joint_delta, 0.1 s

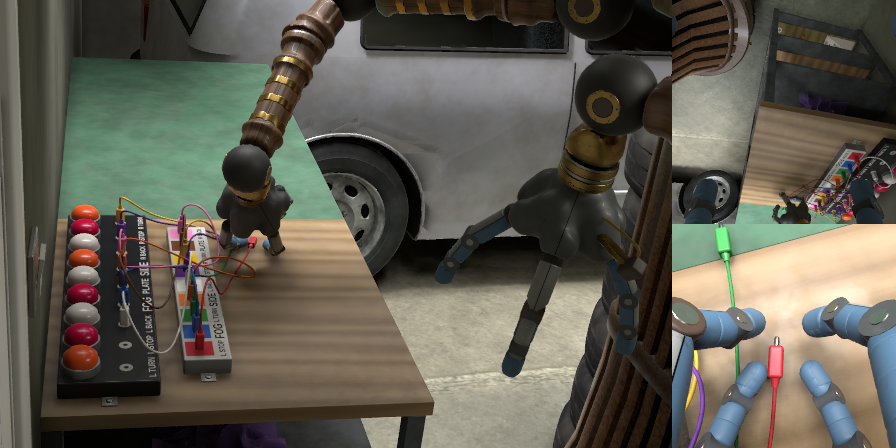R joints 42 85 -127 95 70 -96 -57, 588 -441 33, -20 -66 -72, -52 69 -49, 48, tips 0 -34 179, 33 0 179, 0 33 179, -34 0 178. L joints 99 97 -84 143 -75 78 102, 394 367 322, 5 -20 -98, 53 83 -15, 195, tips 0 110 179, 110 0 179, 0 -110 179, -110 0 179. Torso joints 453. Base. Camera 892 1336 885, -23 -88 -42, -97 21 10

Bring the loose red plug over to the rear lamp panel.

R495498500495501497499494t500504500i496500500m500496500r503500501 B500500500
